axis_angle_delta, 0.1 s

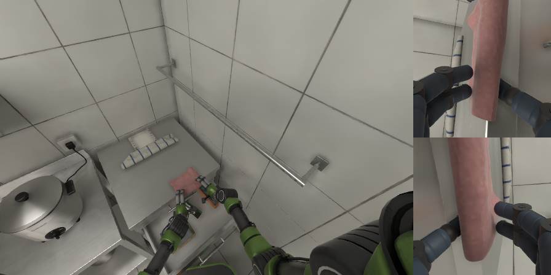R 579 -32 284, 77 60 -24, 21 11 97, 26, tips 0 -21 146, 12 21 147, -12 22 147. L 520 71 284, 98 -2 -21, -21 -12 -97, 17, tips 0 16 142, 12 -18 145, -12 -18 145. Base. Head -8 48. Camera 111 -11 1195, 66 -9 -74, -14 -99 0

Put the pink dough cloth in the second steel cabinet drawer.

right position: -0.2 -0.1 0.0; gripper: 1.8; thumb: 0.0 0.5 0.0; index: 0.0 -0.5 0.0; middle: 0.0 -0.5 0.0
left position: -0.2 -0.1 0.0; gripper: 1.9; thumb: 0.0 0.2 0.3; index: 0.0 0.1 0.2; middle: 0.0 0.1 0.2
head: -0.1 0.0
